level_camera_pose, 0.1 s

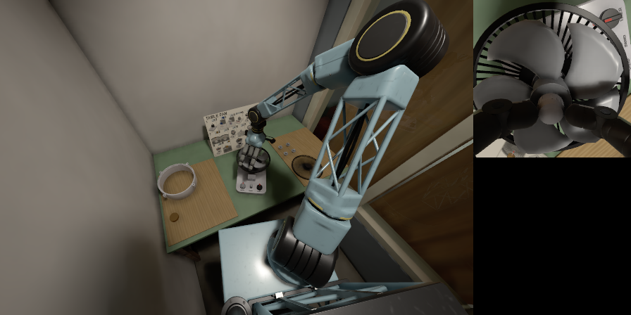R 103 718 604, -1 100 -2, -46 -3 -89, 25, tips 0 -26 158, 30 121 160, 0 23 161, -30 123 159. Base. Camera 1699, 0 78 62, 100 0 0
R526680401499600498454497411025t500500500i500500500m500500500r500500500 B500500500

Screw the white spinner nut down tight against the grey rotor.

R526680401499600498464497407015t500505500i500504496m500494500r500502498
